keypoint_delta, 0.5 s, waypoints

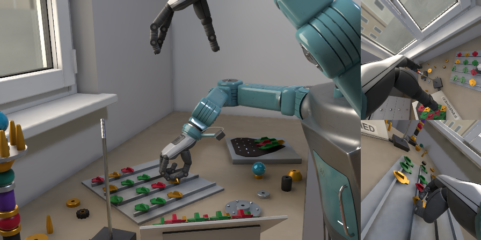R -24 445 986, -4 100 -8, -91 -7 -40, 0, tips 18 36 106, 19 53 108, 7 44 73. L 11 49 761, 0 100 0, 100 0 6, 96, tips 15 12 123, 21 -106 124, 4 -106 125. Base. Camera 464, 0 26 97, 100 1 0

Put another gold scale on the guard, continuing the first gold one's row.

R502479502504500503497499498t501506498i501495497m500500494 L500500500 B500500500
